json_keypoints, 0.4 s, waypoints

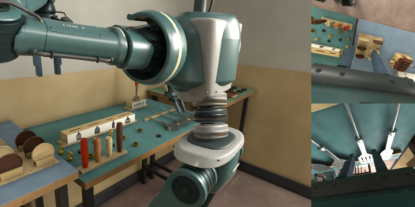R 353 -518 43, -50 4 -86, -8 -100 0, 43. L 321 329 381, 0 0 -100, 8 100 0, 42. Base. Camera -313 681 502, 56 -78 -30, -80 -59 4
{"right": {"points": [413.4, -523.1, 147.0, 355.4, -486.9, 43.5, 350.5, -549.2, 43.3]}, "left": {"points": [320.9, 329.2, 500.5, 323.8, 360.3, 380.6, 318.7, 298.4, 380.5]}, "base": [0.0, 0.0, 0.000]}

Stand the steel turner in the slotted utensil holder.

{"right": {"points": [414.1, -524.3, 123.9, 357.3, -488.4, 19.7, 352.2, -550.7, 19.7]}, "left": {"points": [321.1, 329.1, 500.5, 324.0, 360.2, 380.6, 318.9, 298.3, 380.5]}, "base": [-0.1, -0.1, 0.000]}
